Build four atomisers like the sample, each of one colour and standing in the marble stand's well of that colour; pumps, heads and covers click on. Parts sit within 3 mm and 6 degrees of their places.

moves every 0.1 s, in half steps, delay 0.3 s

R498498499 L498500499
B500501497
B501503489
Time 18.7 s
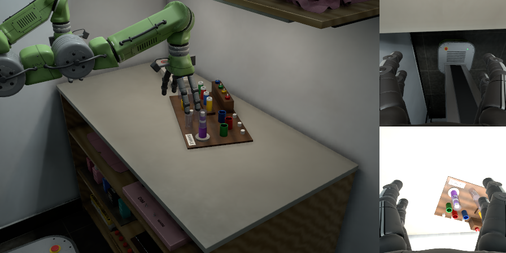C531 R490635518500600500449500586126t518426647i518574647m482574647r482426647e422587485 L388635576500600500551500414126t518574647i518426647m482426647r482574647e323599545

B502506477
L497498500 B503509465
B504512454
B505514445
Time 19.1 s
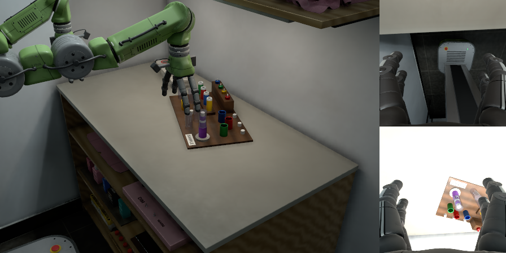C531 R491635516500600500451500587126t518426647i518574647m482574647r482426647e422587484 L390635576500600500549500413126t518574647i518426647m482426647r482574647e323599546

B506516436
B507518429
B507520423
B508521419
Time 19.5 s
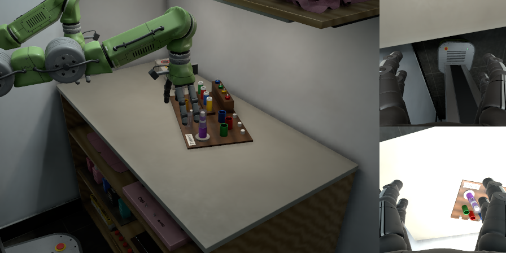C531 R491635497500600500465500594126t518426647i518574647m482574647r482426647e418587476 L401635572500600500535500406126t518574647i518426647m482426647r482574647e331599554

B508521417
B508521417
B508520418
B508520421
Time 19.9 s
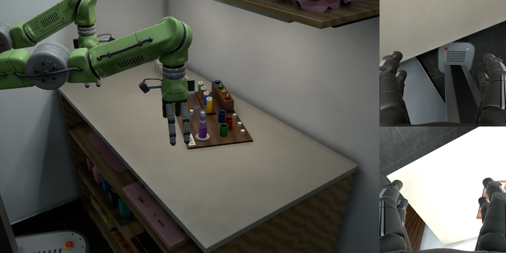C531 R486635471500600500487500599126t518426647i518574647m482574647r482426647e411587467 L415635565500600500513500401126t518574647i518426647m482426647r482574647e343599562

B507519425
B506517432
B505515440
B505513449
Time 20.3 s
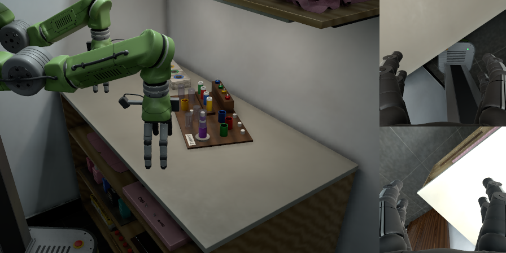C531 R477635449500600500507500600126t518426647i518574647m482574647r482426647e404587461 L427635555500600500493500400126t518574647i518426647m482426647r482574647e354599566

B504511459
B503508470
B501505482
hold
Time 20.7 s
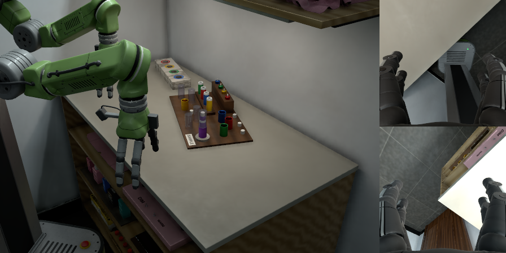C531 R466635431500600500525500597126t518426647i518574647m482574647r482426647e394587455 L435635545500600500475500403126t518574647i518426647m482426647r482574647e367599569

hold
hold
hold
hold
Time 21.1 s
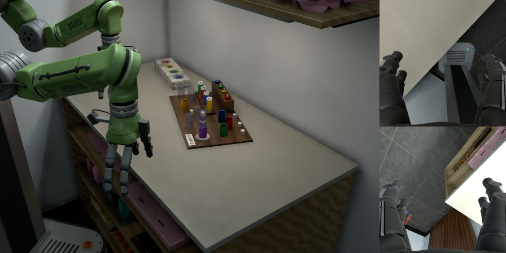C531 R463635428500600500528500596126t518426647i518574647m482574647r482426647e392587455 L436635543500600500472500404126t518574647i518426647m482426647r482574647e368599569

hold
E504500
E523500
E553501
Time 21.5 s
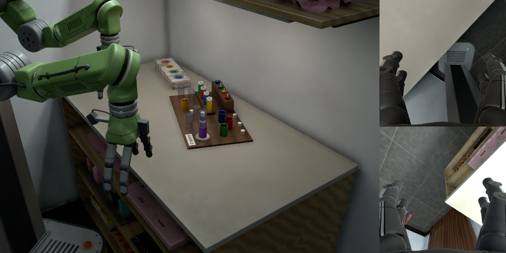C531 R463635428500600500528500596126t518426647i518574647m482574647r482426647e392587455 L436635543500600500472500404126t518574647i518426647m482426647r482574647e369599569

E589501
E617501
E631501
E628501
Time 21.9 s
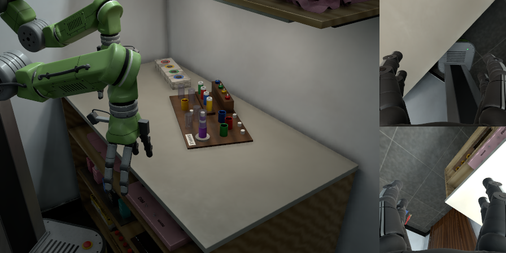C531 R463635428500600500528500596126t518426647i518574647m482574647r482426647e392587455 L436635543500600500472500404126t518574647i518426647m482426647r482574647e368599569

E608501
E574501
hold
hold
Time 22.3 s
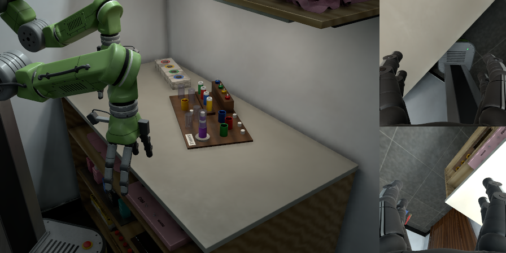C531 R463635428500600500528500596126t518426647i518574647m482574647r482426647e392587455 L436635543500600500472500404126t518574647i518426647m482426647r482574647e369599569

hold
hold
hold
hold
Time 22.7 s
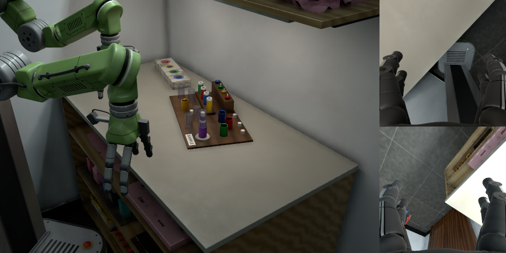C531 R463635428500600500528500596126t518426647i518574647m482574647r482426647e392587455 L436635543500600500472500404126t518574647i518426647m482426647r482574647e369599569

L510496507500494500500t500499500i500501500m500501500r500499500
L525492516498488499500t500493500i500507500m500507500r500493500
L543486526500480497500t500488500i500512500m500512500r500488500
L554482532499474494500t500489500i500511500m500511500r500489500
L560480533500470493500t500491500i500511500m500511500r500489500
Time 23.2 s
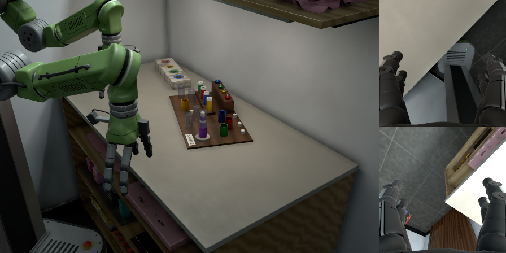C531 R463635428500600500528500596126t518426647i518574647m482574647r482426647e392587455 L438634544500600500476500403126t518572647i518428647m482428647r482572647e370598568

L557482534500472493500t500494500i500511500m500511500r500489500
L555480533500472490500t500495500i500511500m500511500r500489500
L555480533501472488500t500495500i500511500m500511500r500489500
L554480532502472487500t500493500i500511500m500511500r500489500
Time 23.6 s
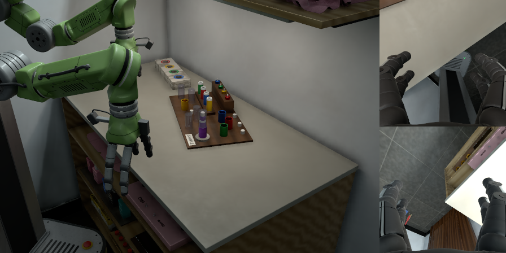C531 R464635428500600500528500596126t518426647i518574647m482574647r482426647e392587455 L450631550503600500495500400099t518558647i518443647m482443647r482557647e378598566

L551482532502474487500t500492500i500511500m500511500r500489500
L549482531502474484500t500492500i500512500m500512500r500488500
L550482529505474484500t500492500i500512500m500512500r500488500
L549482528505474484500t500491500i500512500m500512500r500488500
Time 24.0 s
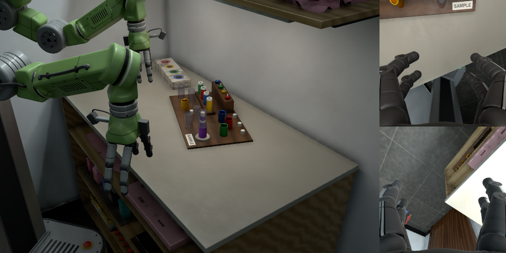C531 R463635428500600500528500596126t518426647i518574647m482574647r482426647e392587455 L462627557511599502515500401078t518550647i518457647m482457647r482543647e386599565

L547482527505476484500t500491500i500505500m500505500r500495500e527506500
L543482526506476482500t500489500i500505500m500505500r500495500e521500498
L543482526509476481500t500488500e520500497
L541484525509478481500t500490497i500518495m500518495r500482495
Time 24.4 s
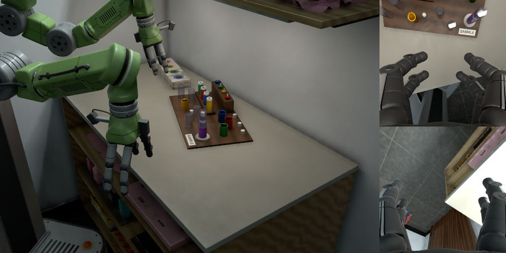C531 R463635428500600500528500596126t518426647i518574647m482574647r482426647e392587455 L472624562520598506530500405056t518541647i518469647m482469647r482531647e392601565

L542482523509478481500t500498500i500501500m500501500r500499500
L541482522509478481500t500499500
L539484521511478481500
L538486520513480482500
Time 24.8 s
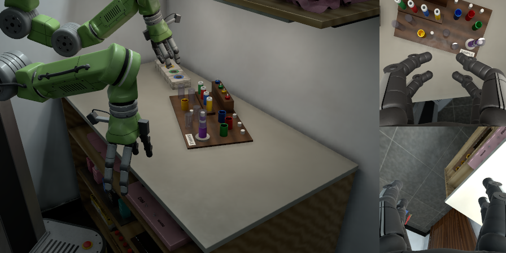C531 R463635428500600500528500596126t518426647i518574647m482574647r482426647e392587455 L481621568530594515546500411033t518528646i518479645m482479645r482521645e396601565

L536484519513480482500i500499500m500499500r500501500
L536484519513480482500
L534486517513480482500
L528488513512484487500
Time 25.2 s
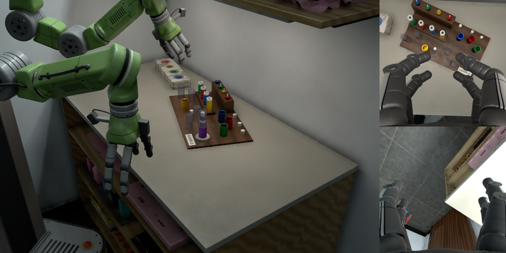C531 R464635428500600500528500596126t518426647i518574647m482574647r482426647e392587455 L490618572538589528559500419039t518528646i518472647m482472647r482528647e401603564

L520490510510490490500
L508494506505494494500
L500498503
hold
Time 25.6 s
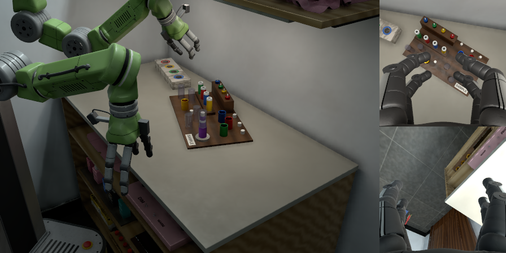C531 R464635428500600500528500596126t518426647i518574647m482574647r482426647e392587455 L497615576542582540569500427039t518528646i518472647m482472647r482528647e405604562

hold
hold
hold
L497498500
L496498502
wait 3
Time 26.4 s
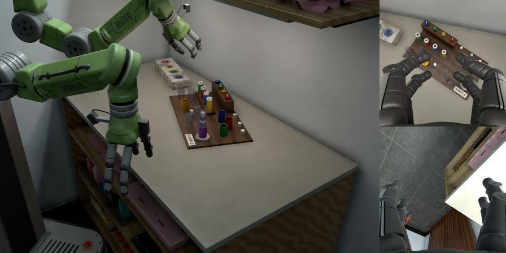C531 R464635428500600500528500596126t518426647i518574647m482574647r482426647e392587455 L498615576543580542570500428039t518528646i518472647m482472647r482528647e406605562

R497502500 L497502500
R497510500e503510500 L497510500e504514498
R497522500e503522500 L497522500e504528498
R497534500e503536500 L497534500e504538498
R499544502e503546500 L500544500e503546500
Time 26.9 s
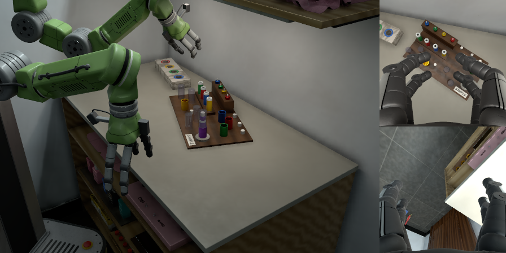C531 R463635428500600500528500596126t518426647i518574647m482574647r482426647e392587455 L498615576543580542570500428039t518528646i518472647m482472647r482528647e406605562

R499554502e503554500 L499554502e500552500
R497560500e503556500 L497558500e498554499
R497556500e501554498 L497558500e498554499
R497548500e503548500 L497550500e501550498
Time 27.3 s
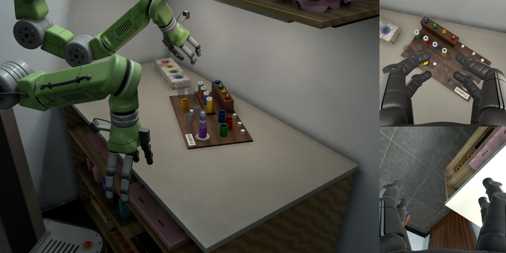C531 R463642428500600500528500596126t518426647i518574647m482574647r482426647e392594455 L498622576543580542570500428039t518528646i518472647m482472647r482528647e406612562

R497542500e503546500 L497542500e503546500
R497542500e503544500 L497542500e503544500
R498544499e503544500 L497544500e503544500
R498544499e503544500 L497544500e503544500
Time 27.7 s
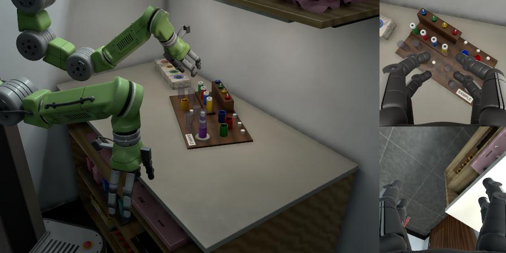C531 R463655428500600500528500596126t518426647i518574647m482574647r482426647e392607455 L498635576543580542570500428039t518528646i518472647m482472647r482528647e405625562

R497542500e503544500 L497542500e503544500
R497542500e503544500 L500542500e503544500
R499542502e503544500 L500542500e503544500
R499544502e503544500 L497542500e503544500
